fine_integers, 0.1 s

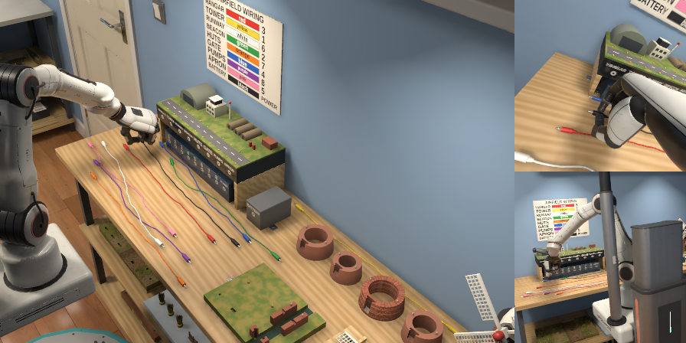R 579 376 49, 5 22 -97, 97 -23 0, 0, tips 24 51 154, 27 78 157, 9 61 93, -14 58 82, -30 58 75. Base. Camera -134 -1266 1181, 48 65 -59, 80 -60 0
57893,37620,4897,-23452,-18497,-2702,0,2438,5119,15444,2654,7760,15679,946,6090,9286,-1374,5790,8220,-3033,5801,7466,0,0,0

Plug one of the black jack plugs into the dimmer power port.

57899,37630,6070,-24712,-16808,-2964,0,2538,5819,15144,2754,7060,15279,933,6197,9019,-1474,5990,8020,-3022,5876,7265,0,-13,0
